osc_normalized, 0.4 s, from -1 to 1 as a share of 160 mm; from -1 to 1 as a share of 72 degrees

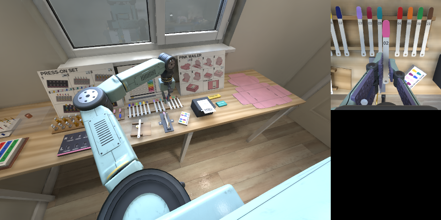R 726 -223 108, 1 0 -100, -9 -100 0, 10. Base. Camera 230 -28 590, 63 -24 -74, -35 -94 0

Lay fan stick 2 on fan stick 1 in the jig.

[-0.474, 0.170, -0.008, 0.000, 0.000, 0.000, 0.89, 0.000, 0.000, 0.000]
